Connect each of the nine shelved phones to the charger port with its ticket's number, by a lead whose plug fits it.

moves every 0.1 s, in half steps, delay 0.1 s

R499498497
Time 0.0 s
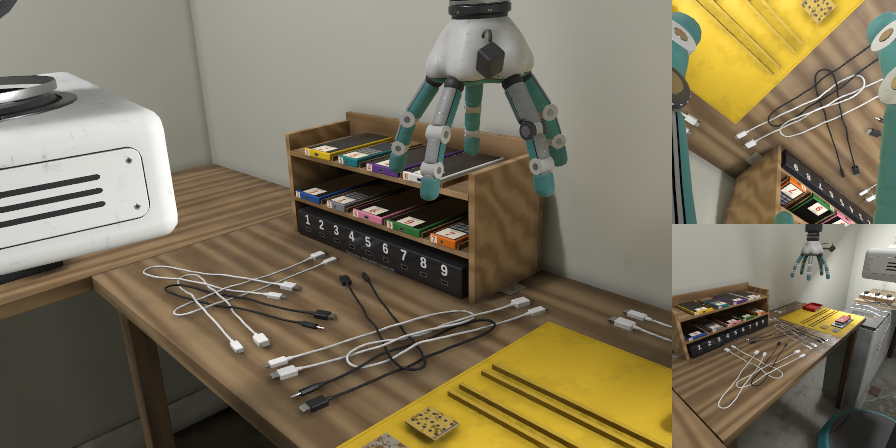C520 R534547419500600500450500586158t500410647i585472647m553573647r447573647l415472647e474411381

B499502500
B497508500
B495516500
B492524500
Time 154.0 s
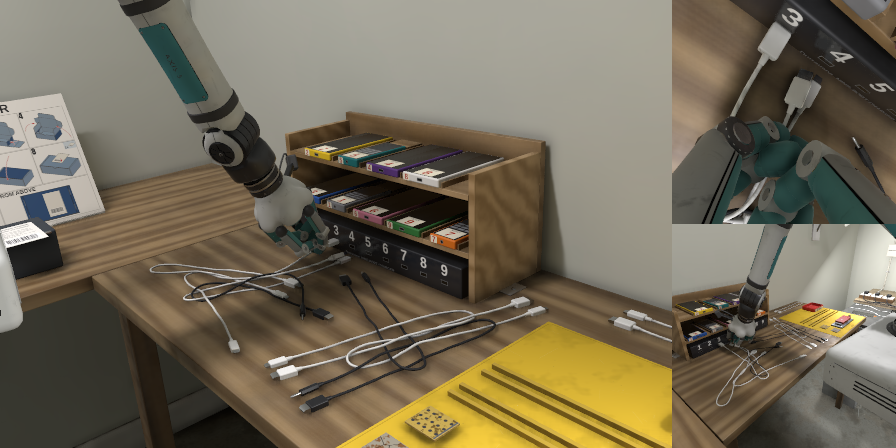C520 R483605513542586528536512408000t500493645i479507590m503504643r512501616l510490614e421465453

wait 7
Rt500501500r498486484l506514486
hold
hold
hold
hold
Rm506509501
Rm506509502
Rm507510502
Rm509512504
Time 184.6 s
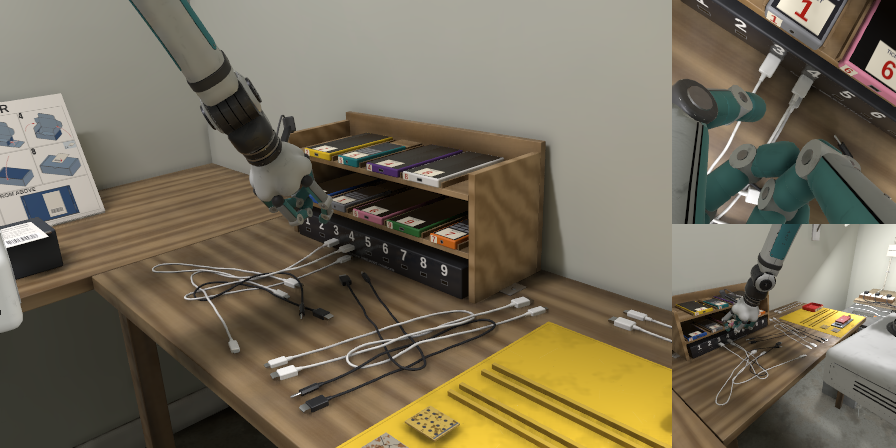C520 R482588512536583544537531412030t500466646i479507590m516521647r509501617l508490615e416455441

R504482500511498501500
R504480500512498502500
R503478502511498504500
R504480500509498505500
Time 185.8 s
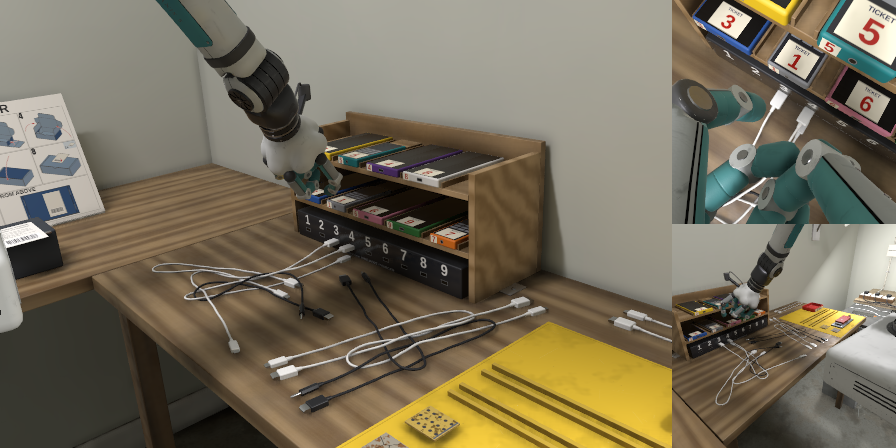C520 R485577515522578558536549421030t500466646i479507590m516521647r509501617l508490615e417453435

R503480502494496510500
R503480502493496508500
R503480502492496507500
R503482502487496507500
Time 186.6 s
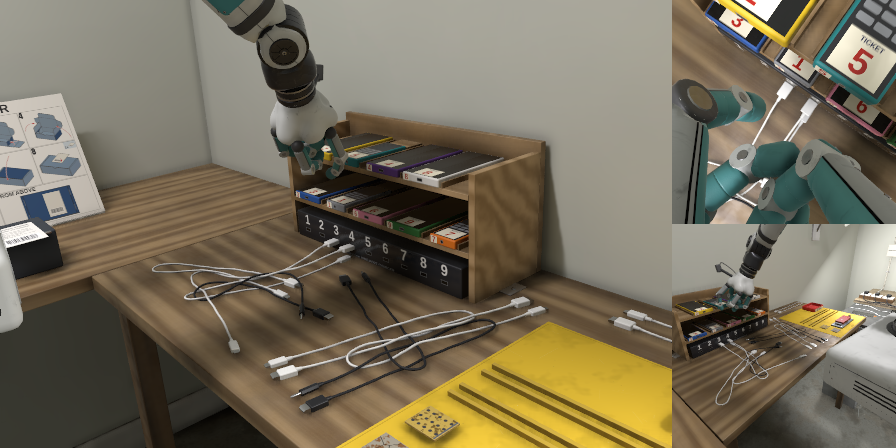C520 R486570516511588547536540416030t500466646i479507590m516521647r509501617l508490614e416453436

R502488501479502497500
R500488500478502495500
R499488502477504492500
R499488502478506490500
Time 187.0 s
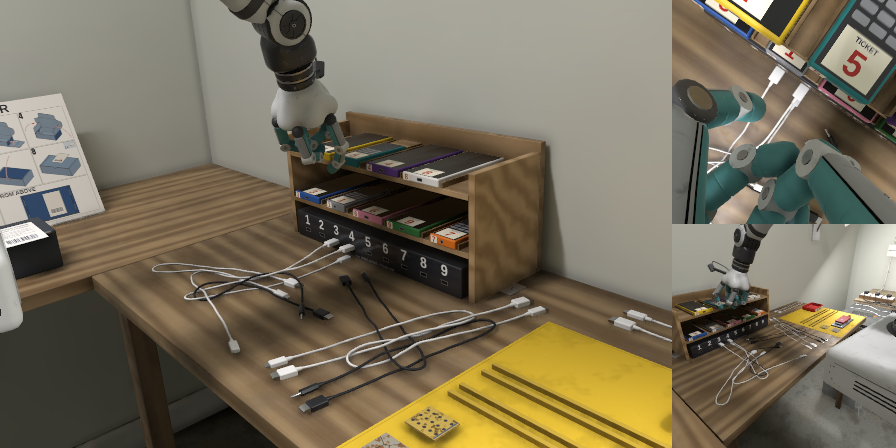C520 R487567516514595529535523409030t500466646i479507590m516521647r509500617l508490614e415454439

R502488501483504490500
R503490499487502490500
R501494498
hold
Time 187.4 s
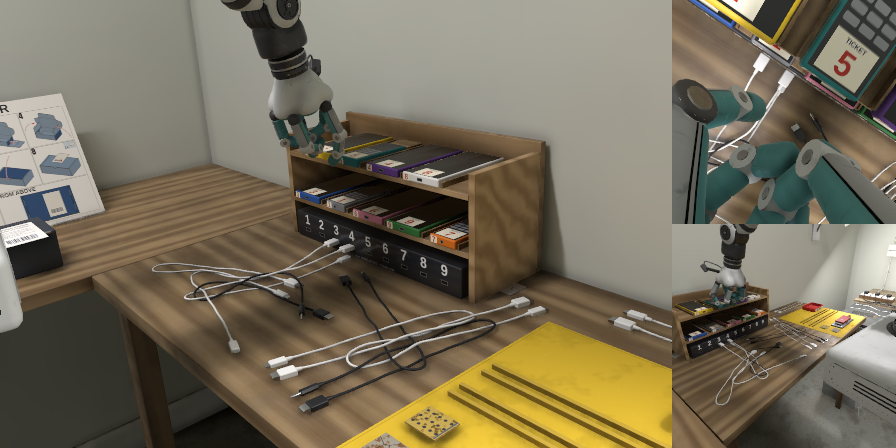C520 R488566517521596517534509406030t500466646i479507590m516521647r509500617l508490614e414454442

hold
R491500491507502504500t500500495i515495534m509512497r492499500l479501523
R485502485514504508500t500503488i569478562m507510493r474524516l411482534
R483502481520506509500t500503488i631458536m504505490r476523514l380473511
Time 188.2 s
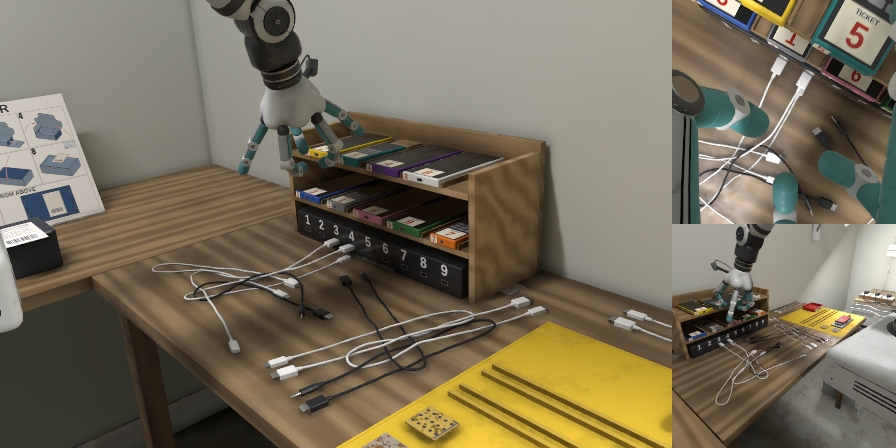C520 R483567513516593535525530408043t500471633i604466636m519526634r484523633l391464633e411450435

R469506469519514504500r499501500
R472508475516516500500
R477506480515518497500
R480506482512516495500
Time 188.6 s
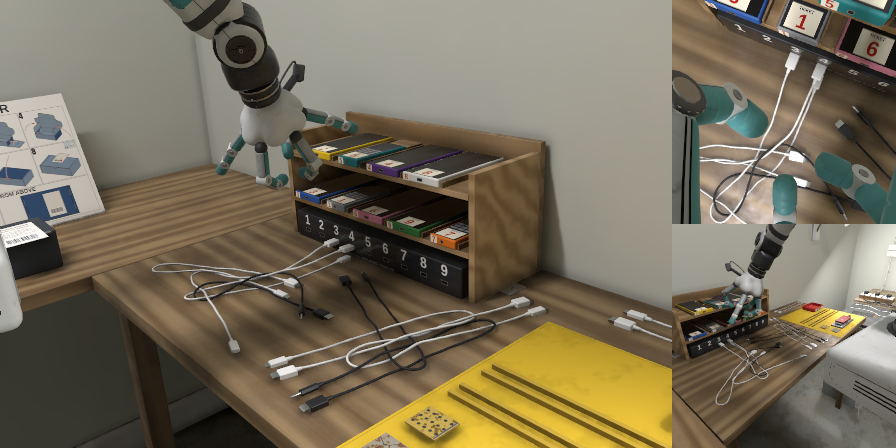C520 R476569507520586547513545412044t500470632i613463629m517524633r483524633l387464629e405446428

R484506484509516496500
R486508488506516494500
R490508492503516495500
R494506494500516496500
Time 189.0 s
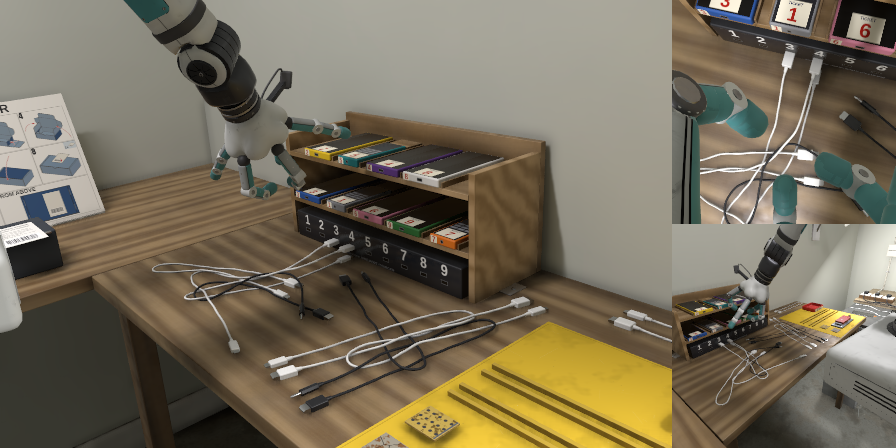C520 R473571505529582549504550414044t500470632i613463629m517524633r483525633l387463629e402445427

R497506496498516495500
R497508496497516494500
R499506497497516494500
R498504499498516492500
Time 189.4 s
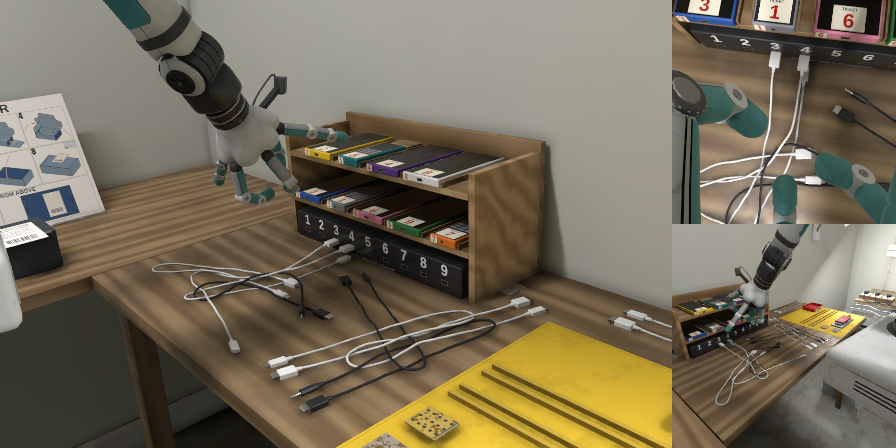C520 R473572504537582544496549413044t500470632i613463629m517524633r483525633l387463629e402445428

R498506499498516492500
R498508499499516493500
R498506499499514493500
R499504497497514494500
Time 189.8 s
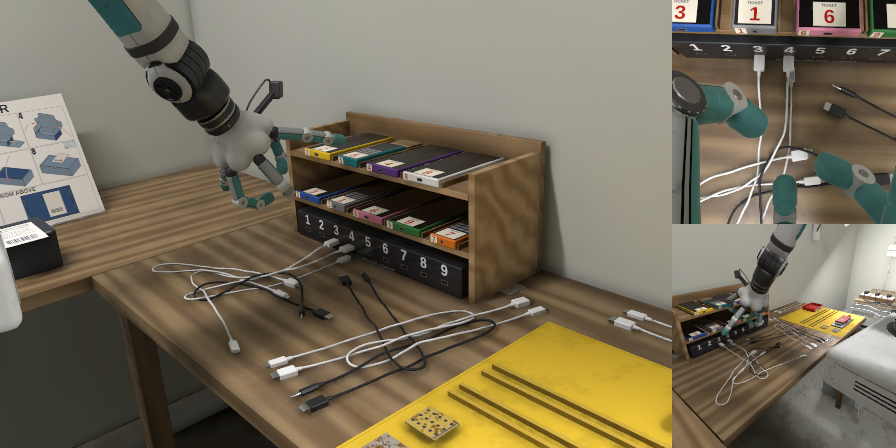C520 R473574504548580537487548413044t500470632i613463629m517524633r483525633l387463629e401446431

R499506497494516494500
R499506497491516495500
R498506499490516497500
R500506500488518500500
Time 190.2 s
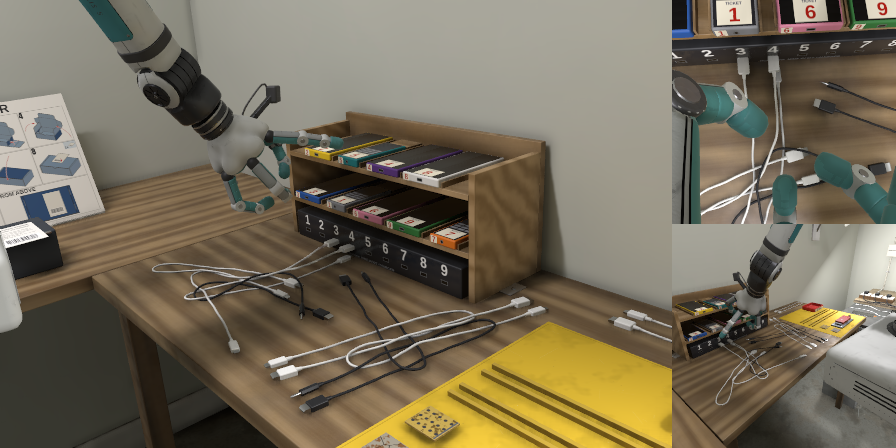C520 R473576504555579527479544413044t500470632i613463629m517524633r483525633l387463629e401447435

R500506500487518502500
R498506499488518505500
R499506497489520508500
R501504498490520510500
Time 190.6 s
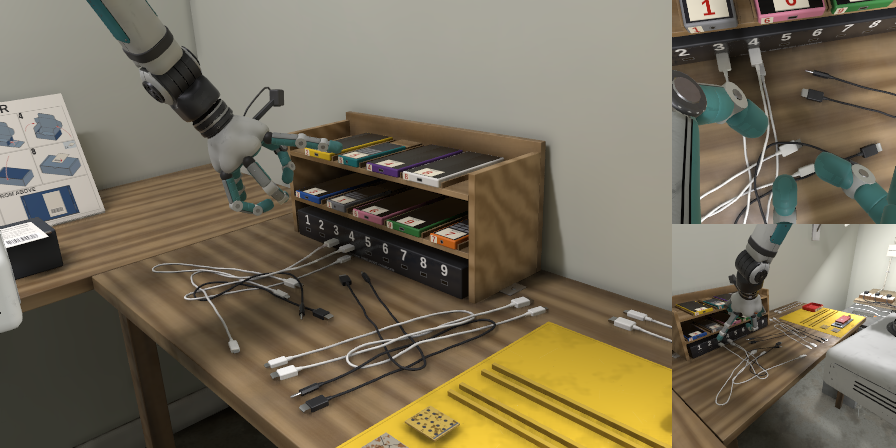C520 R473577504556582513467537413044t500470632i613463629m517524633r483525633l387463629e402449439

R501506498489520515500
R501506498490522517500
R503504499493522521500
R503502499495522525500
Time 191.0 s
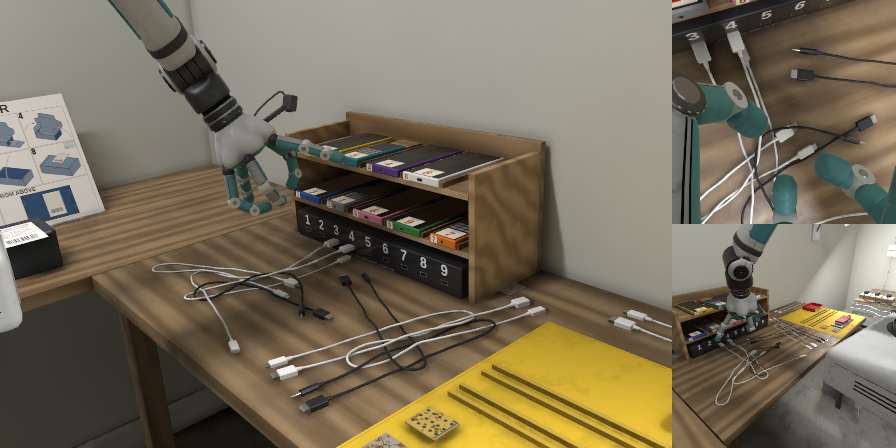C520 R473579504548588498451525417044t500470632i613463629m517524633r483525633l387463629e404452444

R501502498497520526500
R501502498499516522500
R501500498501512519500
R499498497
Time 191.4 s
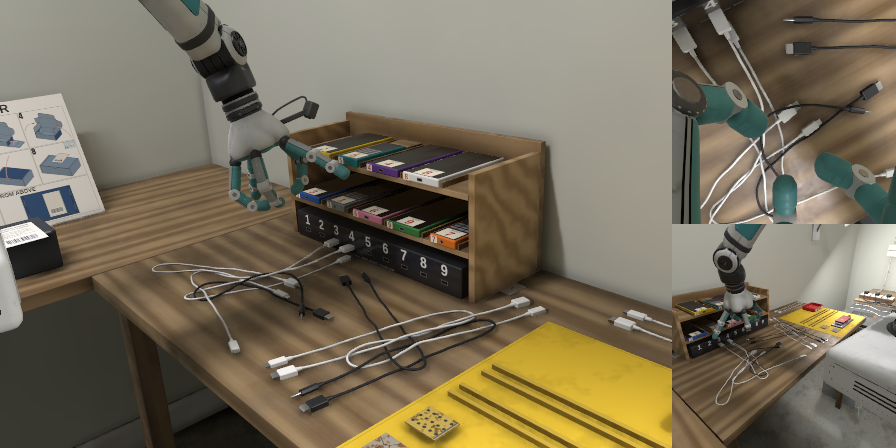C520 R473581504530595490435512425044t500470632i613463629m517524633r483525633l387463629e409455447

R499498497501502503500
hold
hold
hold
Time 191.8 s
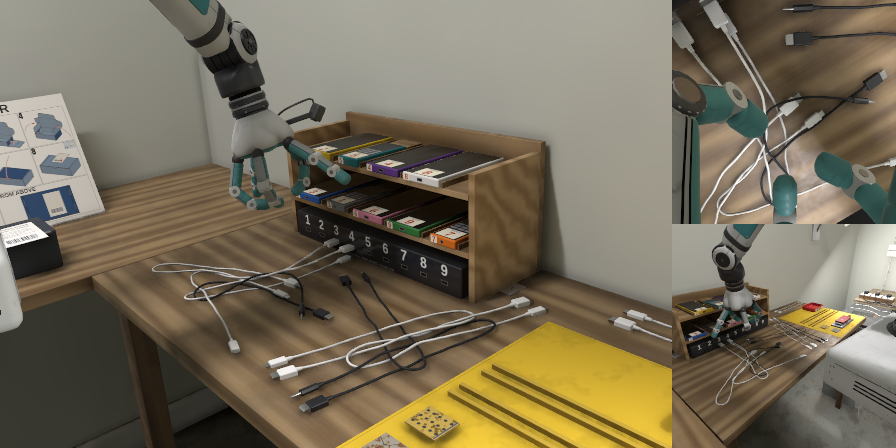C520 R473581504525596489433510427044t500470632i613463629m517524633r483525633l387463629e410455447

hold
Re496508495
Re491516491
R499496497e491520488
Re491522488
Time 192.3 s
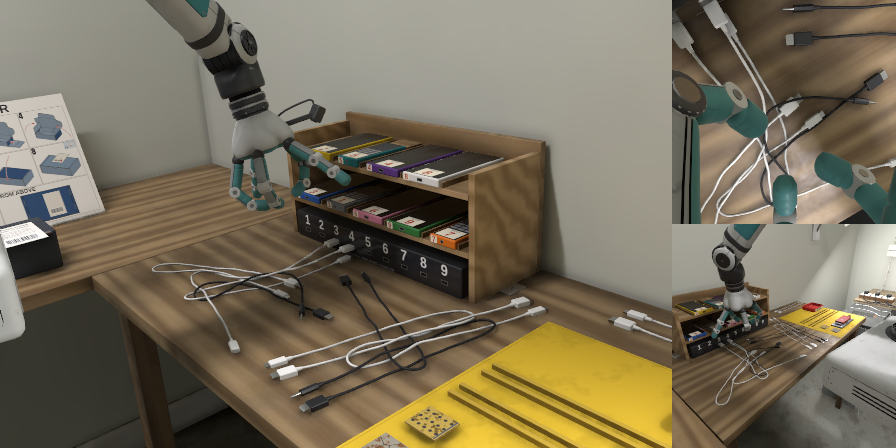C520 R473581504526596489433510427044t500470632i613463629m517524633r483525633l387463629e409458445

R499498497e491522488
Re493518492
R499498497
hold
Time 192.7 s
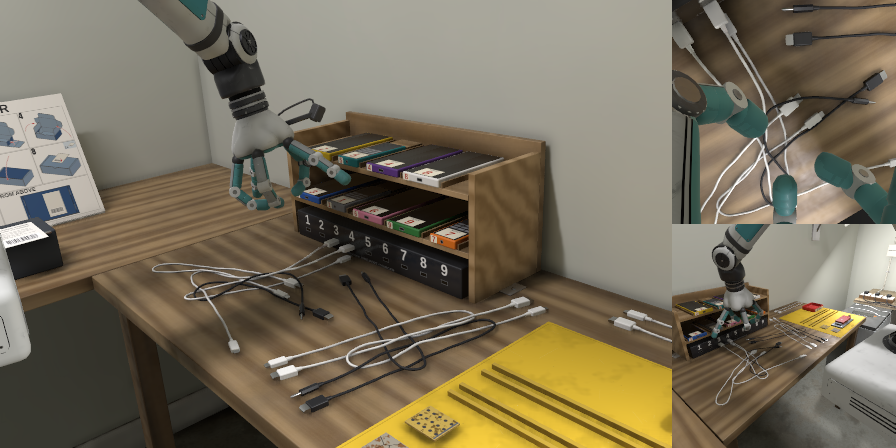C520 R473581504526596489433510427044t500470632i613463629m517524633r483525633l387463629e407461443

hold
hold
hold
R488526484
R474556472
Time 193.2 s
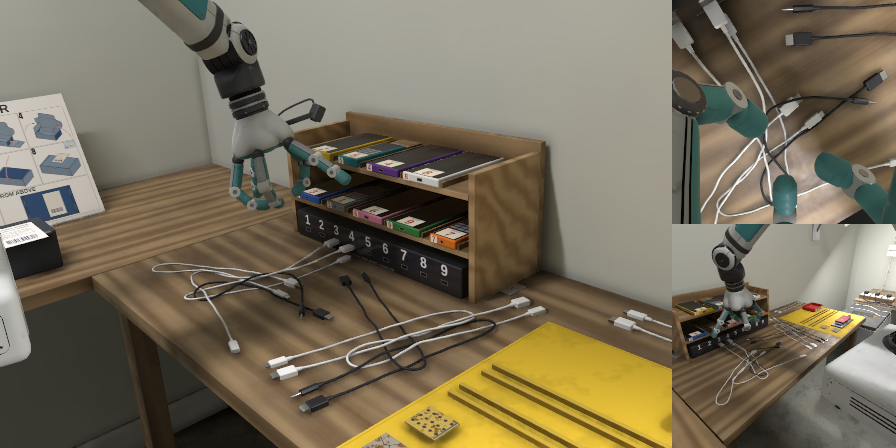C520 R473581504526596489433510427044t500470632i613463629m517524633r483525633l387463629e408462443

R469568469
R472560473500500500500
R483536481
hold
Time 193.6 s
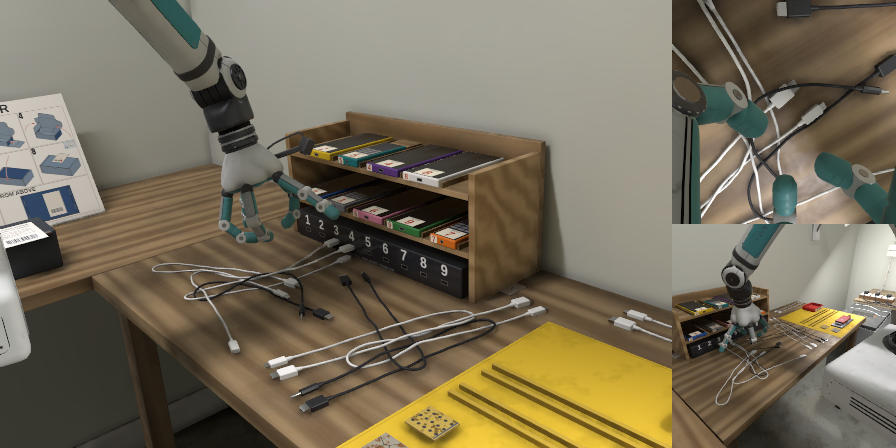C520 R467595498525596489433509427044t500470632i613463629m517524633r483525633l387463629e409463446

hold
hold
hold
Ri498501501r503494503l502501501
Ri488504509l512504509
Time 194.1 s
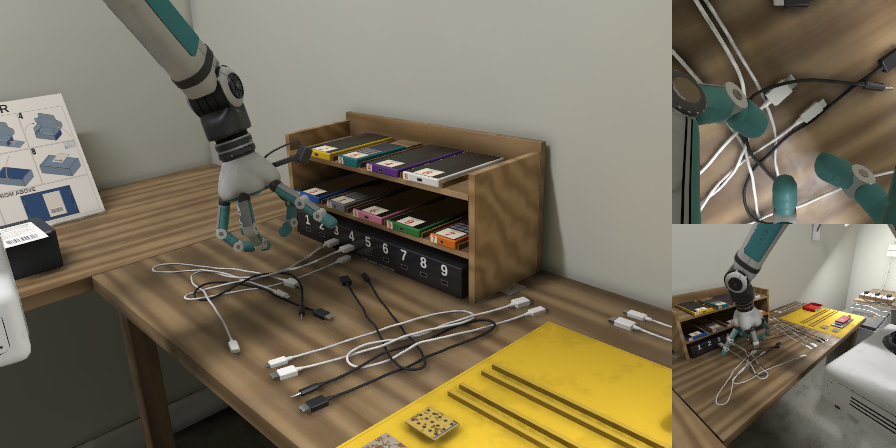C520 R467596497525596489433509427044t500470632i613463629m517524633r483524633l387463629e409463446

Ri479507514r503496504l521506515
Ri479507513r500500505l521507513
Ri478507511r498503505l522507511
Ri477507509r497504505l523507509
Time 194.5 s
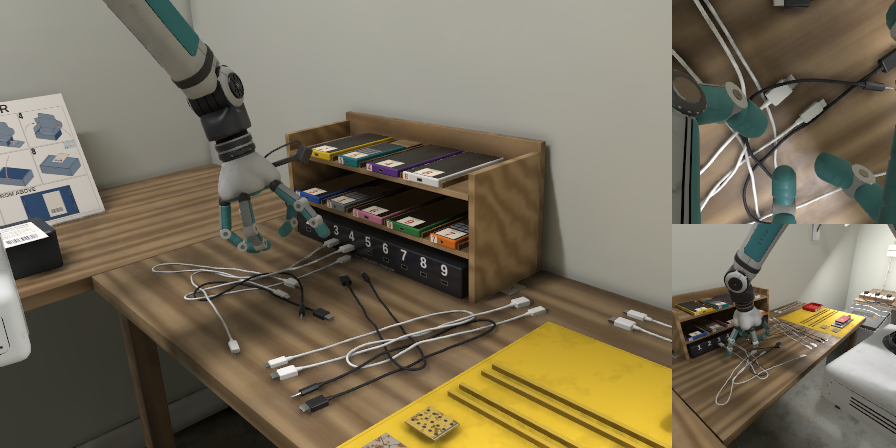C520 R467596497525596489433509427041t500470632i592470643m517524633r485521639l407470643e409463446

Ri477508507r497505505l523507507
Ri476508505r496505505l524508505
Ri476508503r497504504l524508503
Ri476508501l524508501
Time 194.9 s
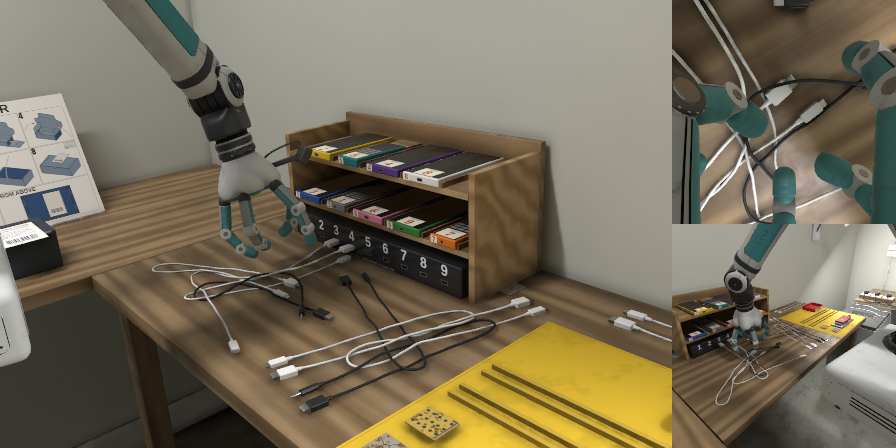C520 R467596497525596489433509427046t500470633i561480651m517524633r480527646l438480651e409463446

Ri476507499l522507499
Ri477507497l517506498
Ri477507495l512504497
Ri478507493l508503496
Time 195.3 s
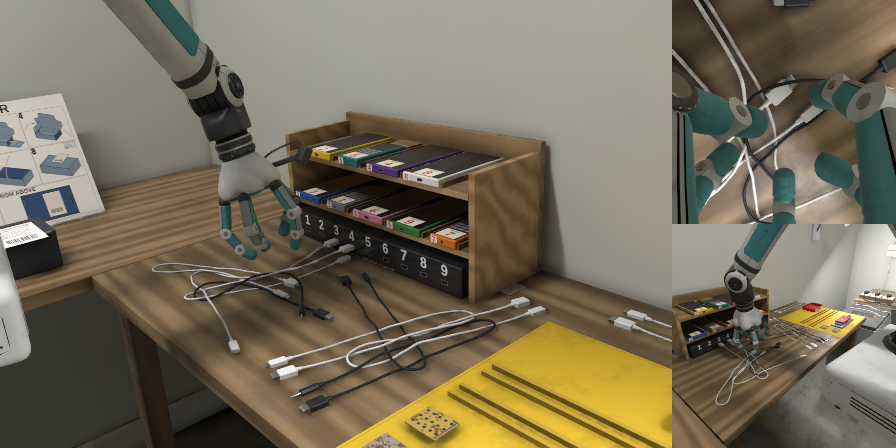C520 R467596497525596489433509427047t500470632i533489649m517524633r480528647l461487650e409463446

Ri479507491l506502497
Ri480507490
Ri481506488
Ri482506487
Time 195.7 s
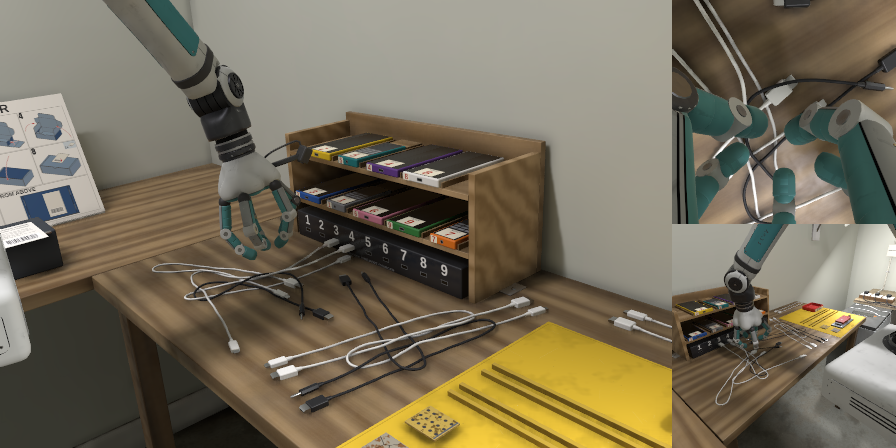C520 R467596497525596489433509427047t500470632i508497638m517524633r480528647l467489647e409463446

Ri483505485
Ri485505484
Ri486505483
Ri488504482
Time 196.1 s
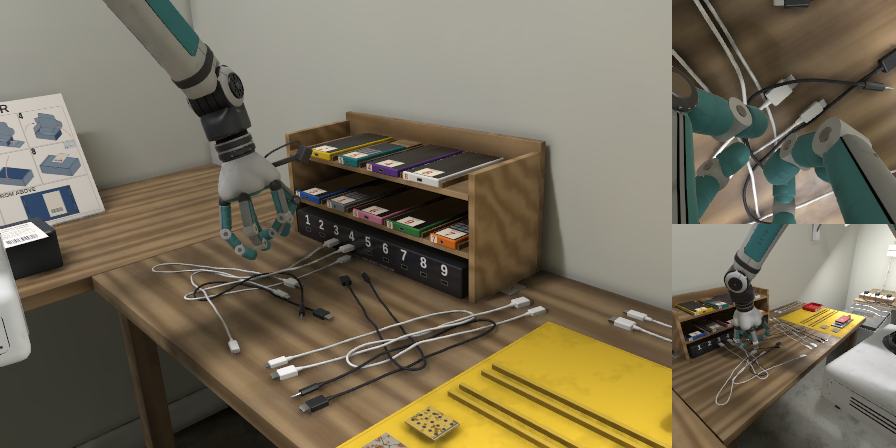C520 R467596497525596489433509427047t500470632i491503622m517524633r480528647l467489647e409463446

Ri490503482
Ri494502485
Ri497501488
Ri499500490
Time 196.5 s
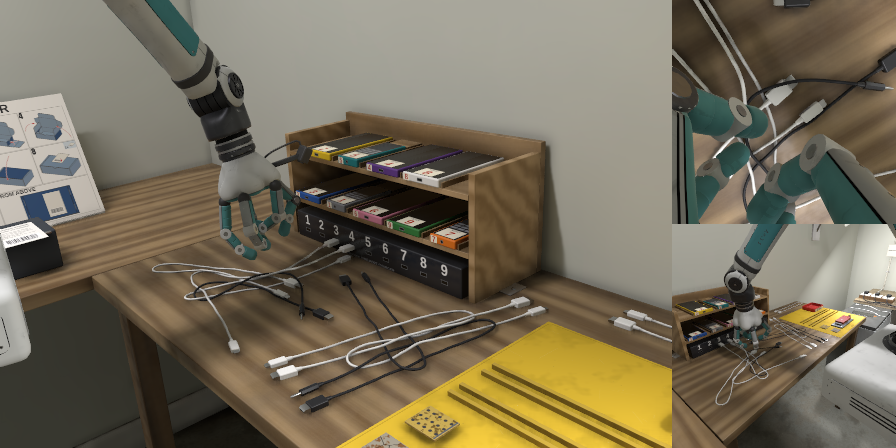C520 R467596497525596489433509427047t500470632i480507601m517524633r480528647l467489647e409463446

Ri500500493
hold
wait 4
Rr506492500l510503500
Rr506492501l510503501
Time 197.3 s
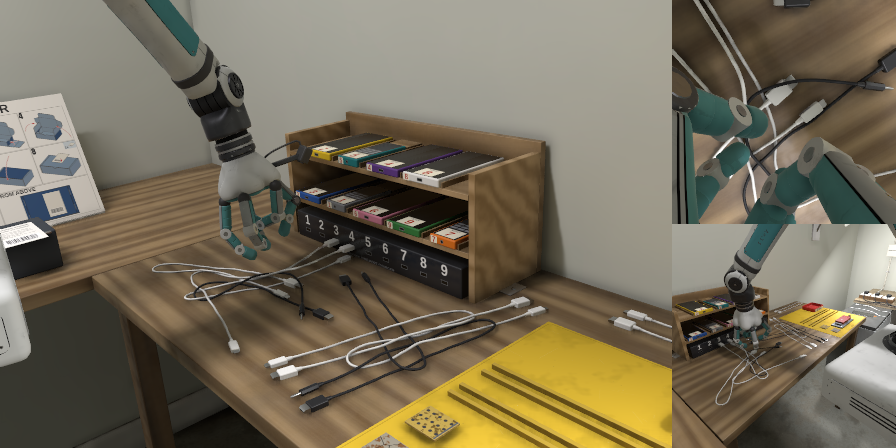C520 R467596497525596489433509427046t500470632i480506594m517524633r481527647l468490647e409463446

Rr512483491l520507491
Rr512483490l520507490
Rr512483489l520506489
Rr511485487l518505487
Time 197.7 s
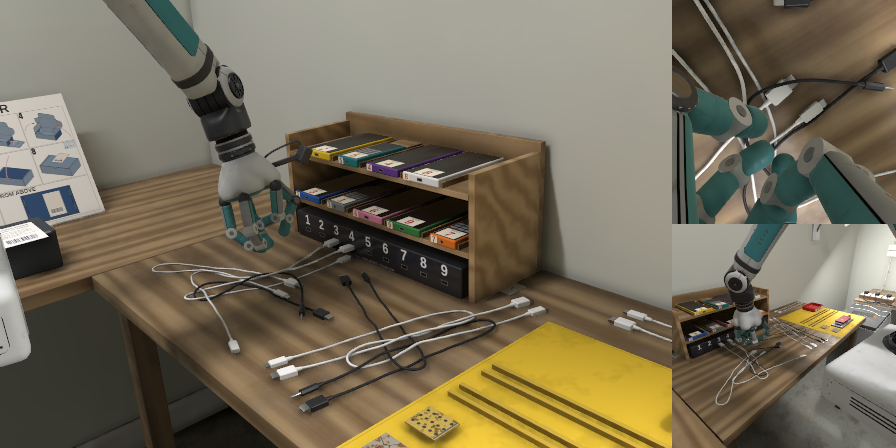C520 R467596497525596489433509427033t500470632i480506594m517524633r492510640l488496640e409463446

Rr510485486l517506486
Rr508485485l515508485
Rr506485484l514509484
Rr504484484l513511484
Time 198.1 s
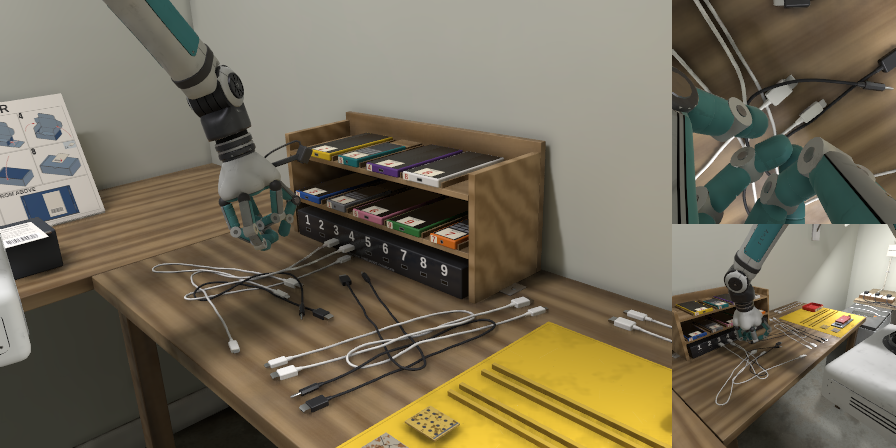C520 R467596497525596489433509427028t500470632i480506594m517524633r506504630l503494631e409463446

Rr502484484l511512484
Rr501484483l510513483
R499502497r500484483l510513483
R499516497499500490500r500484483l509513483
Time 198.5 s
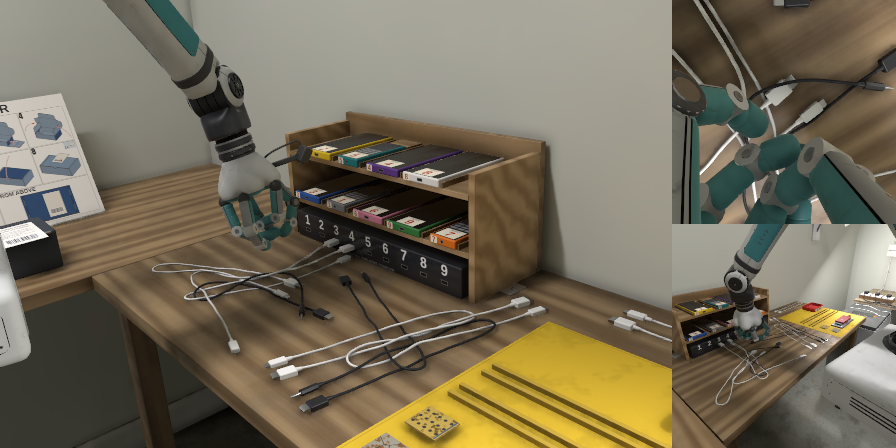C520 R467596497525596489433509427032t500470633i480506594m517524633r512502623l509492623e409463446

R498532499497500477500r499484483l509514483
R497540501497500473500r498484483l508514483
R497538501497502476500r498484483l508514483
R498522499499500486500l508514483
